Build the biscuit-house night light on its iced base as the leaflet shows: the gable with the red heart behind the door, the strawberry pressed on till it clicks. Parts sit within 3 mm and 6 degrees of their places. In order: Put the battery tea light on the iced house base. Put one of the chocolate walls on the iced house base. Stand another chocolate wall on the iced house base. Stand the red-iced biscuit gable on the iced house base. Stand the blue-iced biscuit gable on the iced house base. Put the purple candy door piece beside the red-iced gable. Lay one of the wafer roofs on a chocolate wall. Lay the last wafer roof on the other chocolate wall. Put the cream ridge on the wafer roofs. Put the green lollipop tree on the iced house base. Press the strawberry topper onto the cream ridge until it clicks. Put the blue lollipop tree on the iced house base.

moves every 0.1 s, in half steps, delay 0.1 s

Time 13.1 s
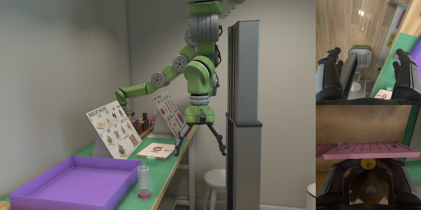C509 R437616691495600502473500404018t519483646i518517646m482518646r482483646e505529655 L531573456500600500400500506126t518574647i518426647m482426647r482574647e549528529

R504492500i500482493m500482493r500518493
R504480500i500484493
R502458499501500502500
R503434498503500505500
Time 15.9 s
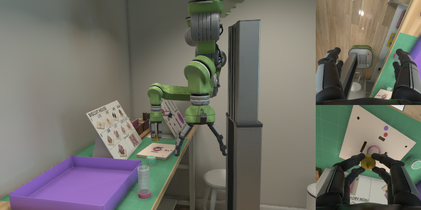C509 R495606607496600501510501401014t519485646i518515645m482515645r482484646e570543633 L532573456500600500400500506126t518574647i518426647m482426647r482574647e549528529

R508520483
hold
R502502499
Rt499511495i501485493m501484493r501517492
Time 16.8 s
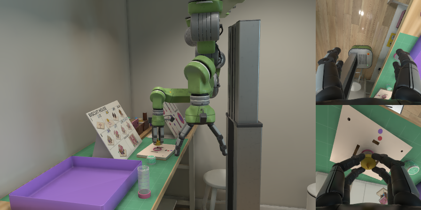C509 R496610604495600499512500401014t519486645i518515645m482515645r482484645e570544634 L532573456500600500400500506126t518574647i518426647m482426647r482574647e549528529

hold
hold
R500510500i501484493m501484493r501517493
R499520503501500497500
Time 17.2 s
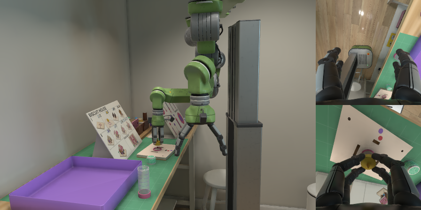C509 R496610604495600499512500401014t519486645i518515645m482516646r482484645e570544634 L532573456500600500400500506126t518574647i518426647m482426647r482574647e549528529

R499524503
R497524502499500498500i501484493m501484493r501517493
R499522503i501484494m501484494r501517493
R501514502i501484494m501484494r501517493
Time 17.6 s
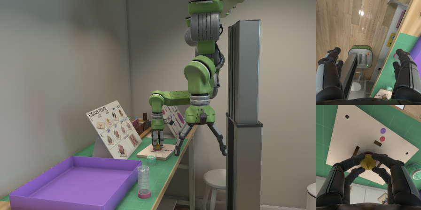C509 R496615604497600499512500401014t519486645i518515645m482515645r482484645e569545633 L532573456500600500400500506126t518574647i518426647m482426647r482574647e549528529

R500506500i501484494m501484494r501517493
Ri501484493m501484493r501517493
Ri501484493m501484493r501517493
Ri501484493m501484493r501517493
Rt499508497i501488495m501488495r501513495
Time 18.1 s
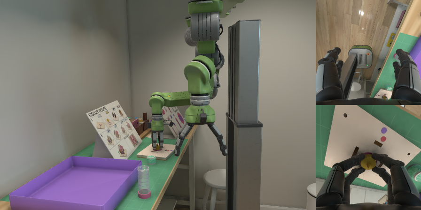C509 R496616604497600499512500401014t519486645i518515645m482516645r482484645e569546633 L532573456500600500400500506126t518574647i518426647m482426647r482574647e549528529

Rt500503499i500496499m500496499r500504499
Rt500499500i500501500m500501500r500499500
Rt500499500i500501500m500501500r500499500
R501502502t500498500i500501500m500501500r500499500
Rt500498500i500502500m500502500r500498500
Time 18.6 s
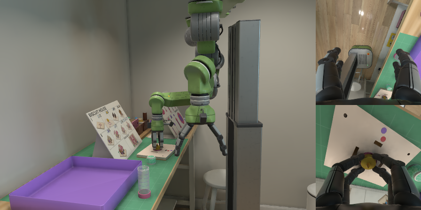C509 R496616604497600499512500401017t519484646i518517646m482517646r482482646e569546633 L532573456500600500400500506126t518574647i518426647m482426647r482574647e549528529

Rt500493500i500506500m500506500r500494500
Rt499489501i500510501m500509500r500491500
Ri500511501m500507500
Rt500496500m500503500r500497500
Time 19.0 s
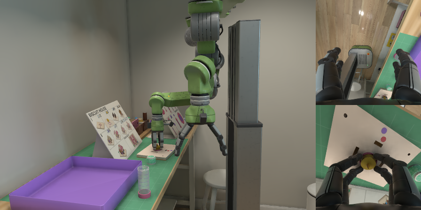C509 R496617604497600499512500401027t519478646i518521645m482523646r482477646e569546633 L532573456500600500400500506126t518574647i518426647m482426647r482574647e549528529

R500498500i500502500
R502488499t500501500i500499500
R501474502500498500500m500500501r500500501
R499454506501494497500
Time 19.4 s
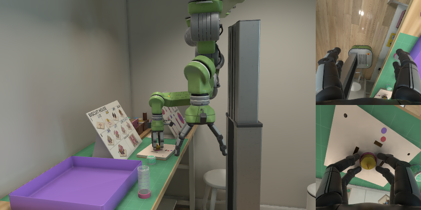C509 R496616604497600499512500401038t519474646i518528646m482526646r482474646e569545633 L532573456500600500400500506126t518574647i518426647m482426647r482574647e549528529

R493438511502488496500i500499500
R481434533503478493500
R466436559505472492500
R457442576505470492500
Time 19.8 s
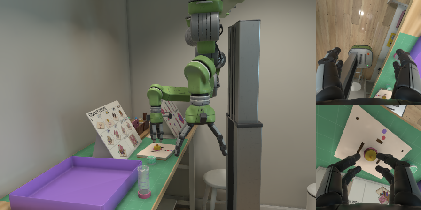C509 R494604607499600500521500402036t518474646i518527646m482526647r482474647e568543632 L532573456500600500400500506126t518574647i518426647m482426647r482574647e549528529

R456450581505470492500
R455454587505472492500
R456456588505472492500
R458456592505472492500
